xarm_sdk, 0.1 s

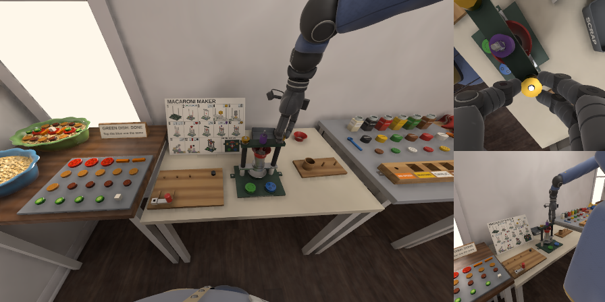R 636 -135 241, 0 1 -100, 90 -44 0, 20, tips 0 -22 177, 15 21 178, -15 21 178. Head 8 42. Camera 138 7 587, 74 11 -67, 14 -99 0
arm.set_servo_cartesian([636.1, -135.4, 240.9, -180.0, -0.5, 64.0])
arm.set_gripper_position(113)
arm.move_thumb(0.0, -21.9, 176.6)
arm.move_index(15.2, 21.0, 178.2)
arm.move_middle(-15.2, 21.0, 177.8)
head.move(7.9, 41.8)

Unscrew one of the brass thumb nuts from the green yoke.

arm.set_servo_cartesian([637.0, -134.4, 244.6, -179.9, -0.5, 50.0])
arm.set_gripper_position(132)
arm.move_thumb(0.0, -24.8, 176.6)
arm.move_index(15.2, 23.0, 178.2)
arm.move_middle(-15.2, 23.9, 177.8)
